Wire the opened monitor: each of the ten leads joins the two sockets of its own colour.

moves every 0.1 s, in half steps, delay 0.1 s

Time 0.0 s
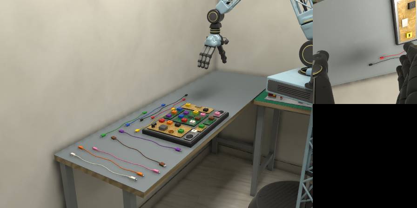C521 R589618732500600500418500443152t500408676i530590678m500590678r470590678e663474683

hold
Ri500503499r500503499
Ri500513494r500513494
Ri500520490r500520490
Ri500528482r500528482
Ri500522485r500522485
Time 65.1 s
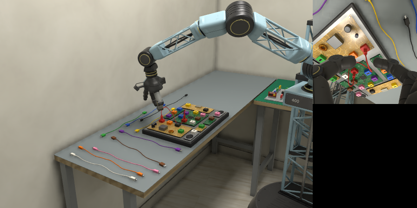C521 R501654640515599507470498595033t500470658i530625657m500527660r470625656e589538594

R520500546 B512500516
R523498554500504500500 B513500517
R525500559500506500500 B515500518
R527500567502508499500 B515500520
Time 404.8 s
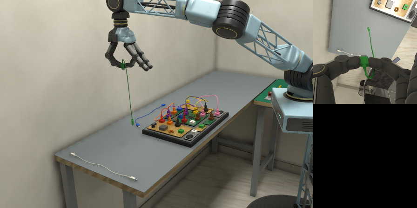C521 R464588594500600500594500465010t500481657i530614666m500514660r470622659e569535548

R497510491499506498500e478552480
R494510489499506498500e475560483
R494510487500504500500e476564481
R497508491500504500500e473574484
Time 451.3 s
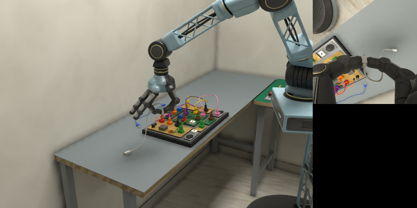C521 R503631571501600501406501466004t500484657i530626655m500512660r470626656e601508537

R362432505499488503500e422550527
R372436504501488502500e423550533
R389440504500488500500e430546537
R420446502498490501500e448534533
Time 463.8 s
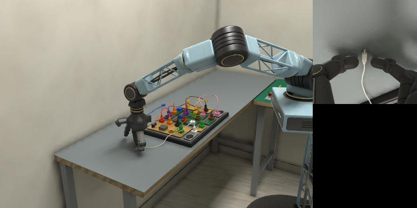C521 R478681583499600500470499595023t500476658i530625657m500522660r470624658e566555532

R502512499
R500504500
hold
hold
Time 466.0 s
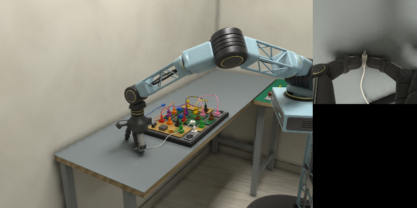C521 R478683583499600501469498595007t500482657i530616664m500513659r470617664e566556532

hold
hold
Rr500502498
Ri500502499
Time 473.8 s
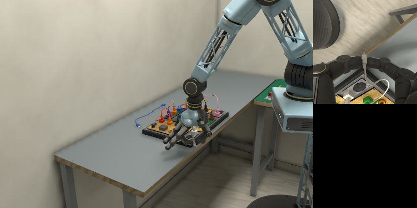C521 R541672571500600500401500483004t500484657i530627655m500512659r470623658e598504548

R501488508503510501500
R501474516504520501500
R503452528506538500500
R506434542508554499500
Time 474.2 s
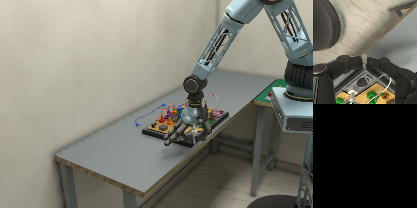C521 R542667575500600503400500498004t500484657i530626655m500512659r470623658e602503545

R506418553511568501500e555488456
R506412561512578498500e551498446
R507410563513582495500e538508445
R506412566514584493500e520520449
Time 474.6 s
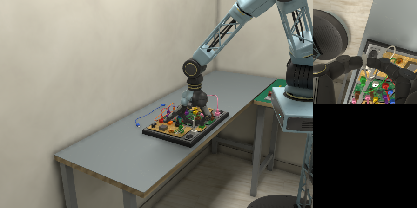C521 R543649587504600509414499550004t500484657i530626655m500512659r470623658e613501537

R506420568514584491500e496530453
R506432568511584488500e474540460
R506444568510584486500
R506454568508584487500
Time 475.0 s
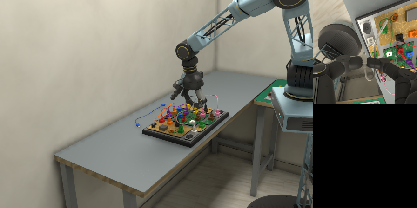C521 R544633601517598510459497591004t500484657i530626655m500512659r470623658e609507529

R506462568506584485500
R507470570503584484500e415552519
R507478570500584483500e410552533
R508484567499584484500e409546548
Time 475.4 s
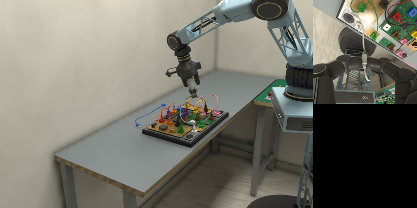C521 R546626614530595498519496598004t500484657i530626655m500512659r470623658e593517533

R509494569495584487500e411542562
R506506568494582487500e415542574
R506518561492578488500e422542580
R507530557490572491500e430540579
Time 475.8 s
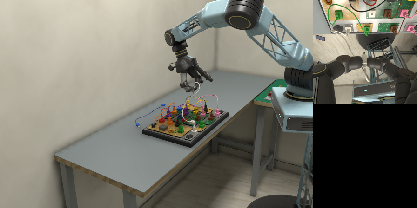C521 R547626626532592478567494574004t500484657i530626655m500512659r470623658e579524543

R506552547494558494500e439542568
R504576535494542496500e446548552
R501598516497524499500e450558534
R500610506e458560519
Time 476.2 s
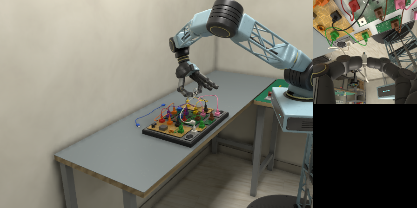C521 R548639635525589462590493544004t500484657i530626655m500512659r470623658e566533557

R502604499501502502500e466556512
R502586499e474548509
R501556502
R500532500
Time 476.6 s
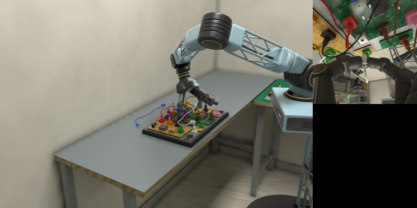C521 R548661635524589461591494542004t500484657i530626655m500512659r470623658e557547561

R500512500
R500504500
hold
hold
R497504499
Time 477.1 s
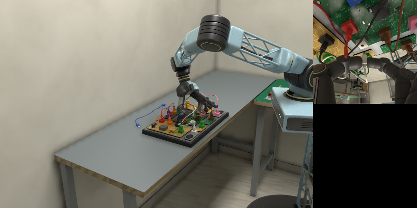C521 R548662635523589462591494542004t500484657i530626655m500512659r470623658e556548561

R495510498
R492516496
R492520494
R494520494502498499500
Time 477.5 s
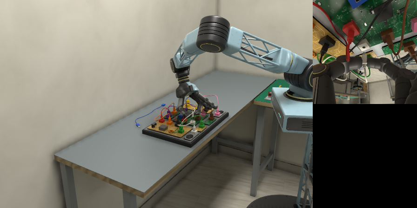C521 R547664635523589462591494542004t500484657i530626655m500512659r470623658e556549561

R495516498
R497510499500500500500
R500508500e496510499
hold
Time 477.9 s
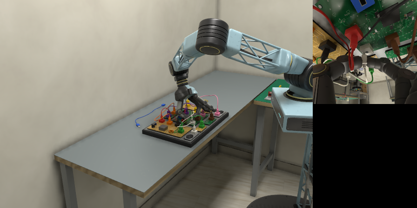C521 R546668634524590463590493542004t500484657i530627655m500512659r470623658e555551561

hold
hold
R503500501
R503498501
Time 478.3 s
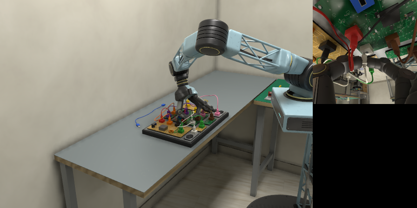C521 R546668634524590462590494542004t500484657i530627655m500512659r470623658e555551561

R508496504
R510498505
R506502504
R501508502
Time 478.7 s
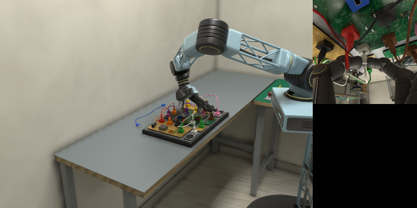C521 R547668635524590462590494542004t500484657i530627655m500512659r470624658e555551561

R501514497
R503518497
R501520497
R503520497
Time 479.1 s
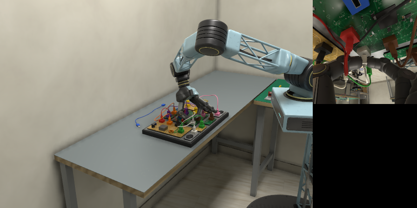C521 R547670634524590462590494542004t500484657i530627655m500512659r470624658e554552562

R503514497
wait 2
R501508497t500496501i500498502m500505501r500502498
R501504497t500492501m500511501
R502502499t500486503m500516501
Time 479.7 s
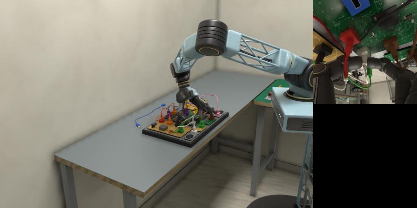C521 R547670634523590463591494542004t500484657i530626655m500512659r470624658e554552561

R502500499t500483502m500518501e497508497
R501496502t500491501m500508501
R499494503m500502500
R498484507t500501500m500498500
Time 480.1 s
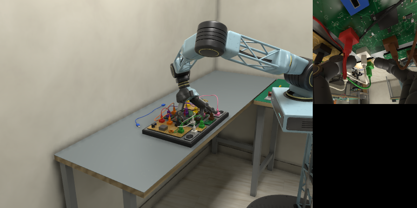C521 R548670634524590463590493542037t500469658i530625657m500530660r470623659e554553561

R496474512503500501500t500501500m500498500
R493460517510500505500
R492448520516502509500e524466473
R492440520519502512500e531464460
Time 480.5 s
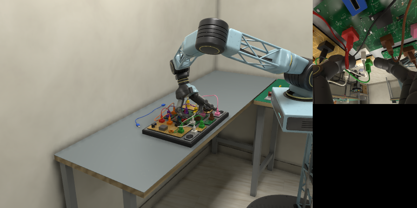C521 R547665637523591465591493542034t500470658i530625657m500528660r470623659e556549560

R492442520521502512500e531466455
R494456513518500511500
R496472508513500506500
R499488504
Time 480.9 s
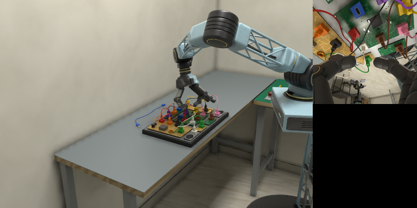C521 R545654641514597478592496540034t500470658i530625657m500527660r470623659e562542553

hold
hold
hold
R500484500t500503500m500497500r500502498
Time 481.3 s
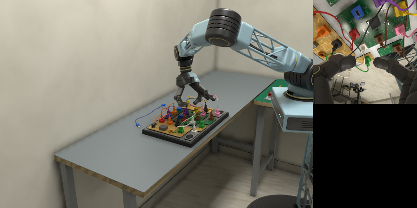C521 R545652641513597480592496540034t500470658i530625657m500527660r470623659e563541551

R500466500t500505498i500499501m500491497r500500499
R500436500t500501500i500500499m500499500r500502498e521470493
R498414501500496500500t500502499i500499500m500496499r500502498e528462490
R488404502501484502500t500500501i500501499m500503501r500505496e533456491
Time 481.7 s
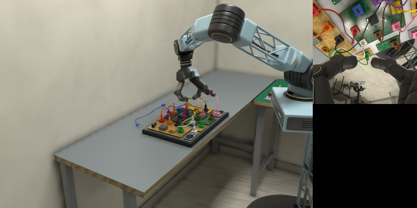C521 R544642641513597481592496540026t500473658i530623659m500523659r470620661e566537550

R476414504503470501500i500505496
R458442506503450501500i500505496
R445474506503432503500e510484505
R436498509504420505500e503492508
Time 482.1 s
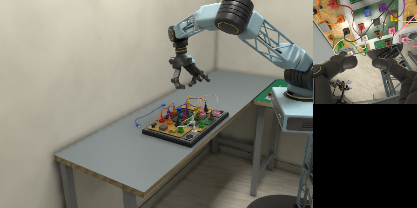C521 R538627642516598486577496564028t500473658i530625657m500525660r470625657e572529549

R429510510504414505500e499494511
R427516508503410508500e499492515
R427520508501410508500e500492517
R427518508499410509500e499488522
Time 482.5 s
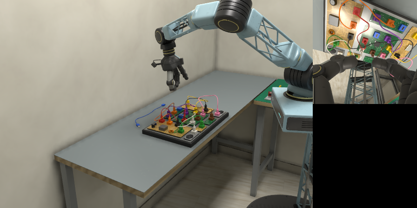C521 R523629644517599499524497597028t500473658i530623658m500525660r470625657e572528552

R427518508499410509500e499486528
R427520508499412509500e498486532
R429520508497412510500e497488539
R427520508496410508500e495488546
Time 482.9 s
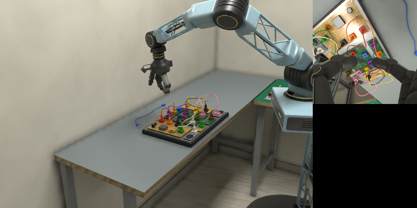C521 R505634646509599506452499588028t500473658i530623658m500525660r470625657e571525560

R427520510496410508500e490492552
R427526508494412506500e486498558
R429532508493412504500e479506562
R429540510493410504500e474516566
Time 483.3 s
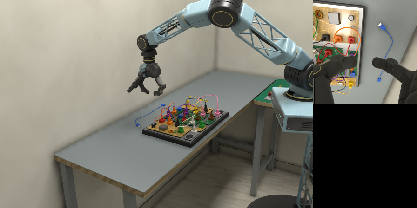C521 R492639647503600506412500547028t500473658i530623658m500525660r470625657e568525568

R429548510492412503500
R437562507494422502500
R447576506494436502500
R465594504496454501500e462556538
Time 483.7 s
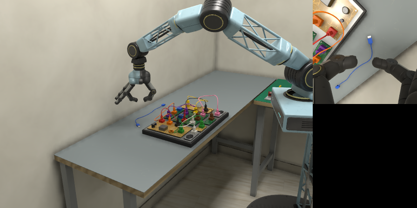C521 R476652649501600501402501483028t500473658i530623658m500525660r470625657e560533585

R478608503498472501500e462562526
R490608501498488501500e468558517
R498594501
R502564499
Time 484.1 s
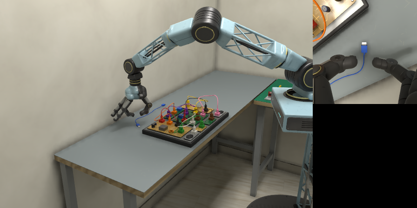C521 R473671649501600500405501470028t500473658i530623658m500525660r470625657e554543588

R502536499
R502514499501500502500
hold
hold
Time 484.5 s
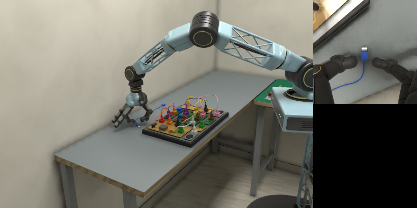C521 R474678649500600500405500470028t500473658i530623658m500525660r470625657e552547590

hold
R500508500500496500500
R500516500500492500500
R501524502500490500500
R501524502501490502500
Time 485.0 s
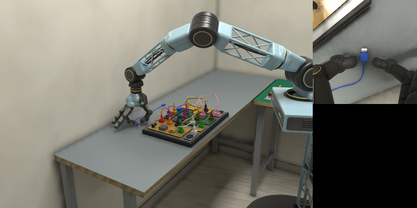C521 R474680649500600500406500467028t500473658i530623658m500525660r470625657e551548590

R501518502
R500510500
R500504500
hold
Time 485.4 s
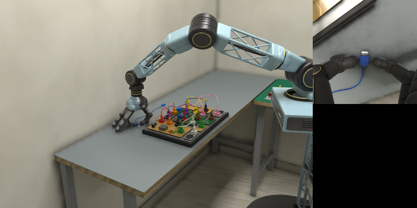C521 R474684649500600500407500463028t500473658i530623658m500525660r470625657e551550591

hold
Rt500504500m500497501
Rt500506500m500495501
Rm500495500
Rm500495500
Rt500503500m500495500
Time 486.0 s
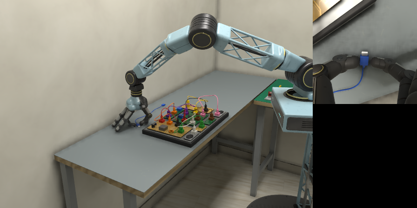C521 R474684649500600500407500463019t500478658i530623658m500521660r470625657e551550591

R500500500m500495500
Rt500503500m500495500
Rt500499499m500499499
Rt500501499i500500499m500497498r500498502
R500502500t500502498i500496504m500495497r500493506
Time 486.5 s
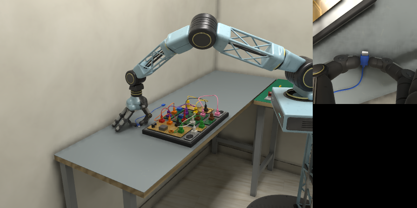C521 R474684649500600500407500463014t500479658i530623658m500516660r470625657e551550591

Ri500492507
Rt500504499i500491507m500495498r500492506
Ri500491507m500495498r500492506
Ri500491506r500492506
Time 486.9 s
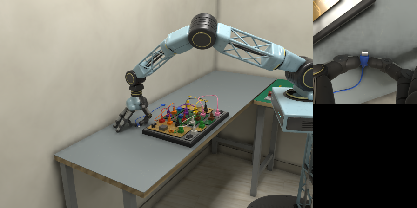C521 R473684649499600500407499463012t500479658i530617664m500515660r470617663e551549591

Ri500491506r500492506
Ri500504497r500504497
Ri500504497r500504497
Ri500504497r500504497
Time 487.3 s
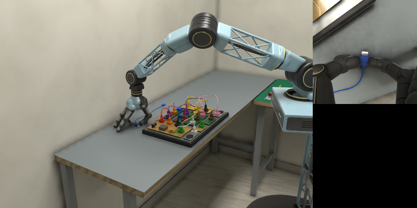C521 R473684649499600500407499463012t500480658i530617664m500515660r470616664e551549592

Ri500504497m500494498r500504497
hold
Ri500504497
hold
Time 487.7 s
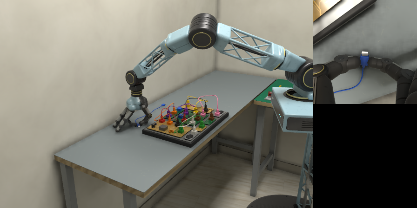C521 R474684649499600500407500463012t500480658i530622659m500515660r470621660e551550591

hold
hold
hold
R500494500i500504496r500504496
R500486500
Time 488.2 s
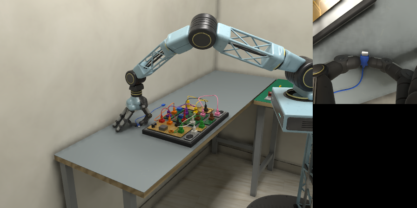C521 R474684649500600500407500463012t500480658i530621661m500515660r470621660e551550591

R500464500
R500442500
R500414500
R501396497500504500500e526448485
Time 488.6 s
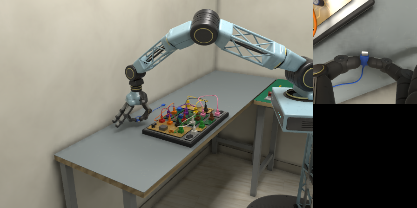C521 R473675649499600500407499463012t500480658i530621661m500515660r470622660e553545591

R506398492499516498500e526452476
R507416485499530498500e524462471
R509446478499548498500e517478463
R510472467499564498500e510492454
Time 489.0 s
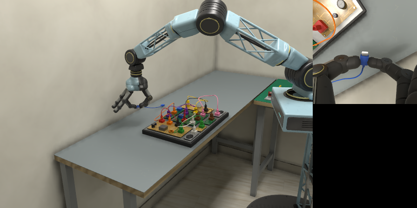C521 R475654646499600500401499484012t500480658i530621661m500515660r470622660e559534584

R508492461499576498500e501506449
R503502461500582500500e498514446
R501510460500584500500e496522444
R500516458498586501500e495524449
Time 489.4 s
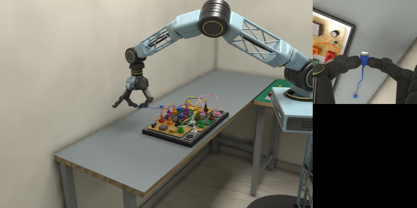C521 R476654638500600500409500542012t500480658i530621661m500515660r470622660e559536573

R498530458497584499500e491534450
R498542458499584498500
R499554460500580500500
R502558463500574500500
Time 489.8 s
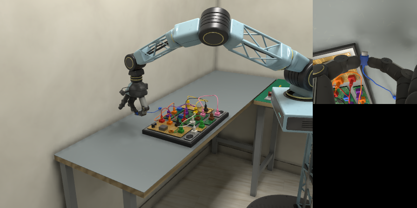C521 R476660630500600500444500583012t500480658i530621661m500515660r470622660e558542565

R505556473500558500500e492540465
R505548479500542500500e493534473
R506534487499524503500e496522482
R506522498e497512492
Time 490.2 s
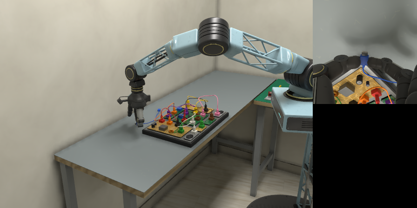C521 R477672625500600500481500598012t500480658i530621661m500515660r470622660e556551557

R503510501500502500500e498504501
hold
hold
hold
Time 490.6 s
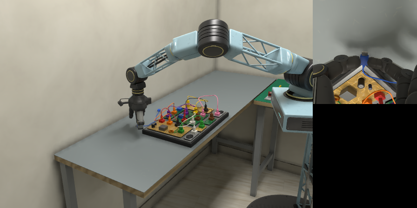C521 R477673625500600500482500598012t500480658i530621661m500515660r470622660e556552557

R500502500
R502506499
R504512501499502503500
R504518501500502506500
R503520501501500515500
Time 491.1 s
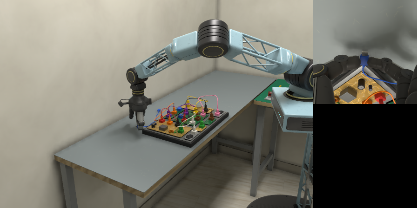C521 R478675625499600500483500599012t500480658i530621661m500515660r470622660e556552557

R502520499501500521500
R502516499500500530500
R502514499502502535500e520450510
R505512502501502534500e519452519
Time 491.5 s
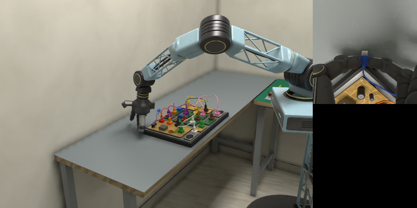C521 R477679624485599500483498598012t500480658i530621661m500515660r470622660e558546558

R505512502502502529500
R505512502501502521500
R504506501501502515500
hold
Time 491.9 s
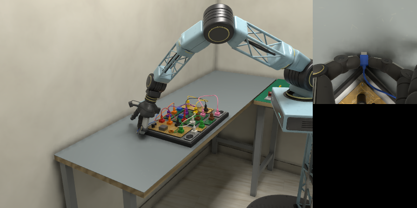C521 R477681625465594501485494599012t500480658i530621661m500515660r470622660e561538562

hold
hold
hold
R501502502t500505498i500503497m500493497r500502498
